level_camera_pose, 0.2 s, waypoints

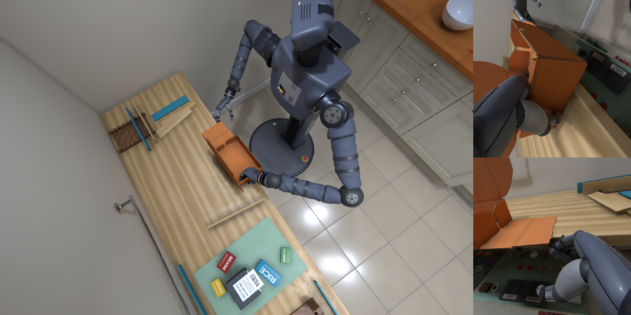R -127 1225 641, 18 63 -75, -90 -21 -39, 60, tips 15 9 125, 21 84 126, 4 84 125, -12 85 122, -28 87 109. L -6 1175 254, -47 83 -30, 44 -7 -89, 3, tips 16 -36 123, 20 -56 124, 4 -54 124, -12 -51 121, -27 -52 109. Base. Camera 1995, -5 95 31, 100 5 0
R468806410518563425410479461060t500500500i500500500m500500500r500500500l500500500 L499794314453583470544493411003t500500500i500500500m500500500r500500500l500500500 B500500500

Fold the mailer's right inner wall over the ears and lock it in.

R470796406524569432417478448060 L499796313454584471544493411000t502472487i500515494m500505497r500503498l500501500
